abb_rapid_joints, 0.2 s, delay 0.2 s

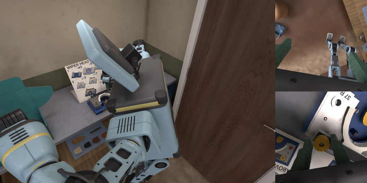R joints 78 93 -72 139 83 -81 -129, 281 -387 956, 0 0 -100, 9 100 0, 36. L joints -4 123 38 114 123 -88 41, 384 340 1185, 0 0 -100, 0 -100 0, 110. Torso joints 472. Base. Camera 31 620 1770, 1 -77 -64, -100 -4 3
T_ROB_R: MoveAbsJ [77.8,93.4,-71.9,138.8,82.5,-81.1,-128.8], vmax, fine, tool0;
T_ROB_R: g_MoveTo 36.0;
T_ROB_L: MoveAbsJ [-4.3,123.1,38.5,113.9,122.7,-88.2,40.6], vmax, fine, tool0;
T_ROB_L: g_MoveTo 110.0;
Set_torso [472.2];
Set_base [0.0,0.0,0.0];

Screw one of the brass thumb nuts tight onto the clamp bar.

T_ROB_R: MoveAbsJ [76.7,93.3,-70.8,138.8,82.5,-81.2,-150.5], vmax, fine, tool0;
